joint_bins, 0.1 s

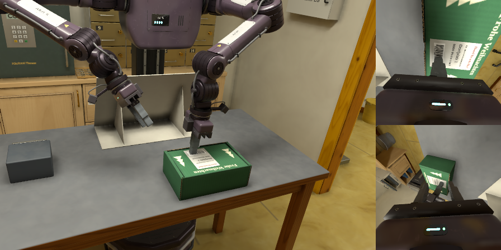R joints 86 82 -115 132 -26 -13 28, 408 -167 191, 42 49 -76, -88 2 -47, 50. L joints 88 7 -117 83 -59 3 76, 452 -18 94, -2 -7 -100, 100 -2 -2, 0. Torso joints 846. Base. Camera 1182 -409 593, -80 40 -44, 41 91 8

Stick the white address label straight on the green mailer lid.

128 128 128 128 128 128 128 116 128 128 128 128 128 128 128 0 128 128 128 128
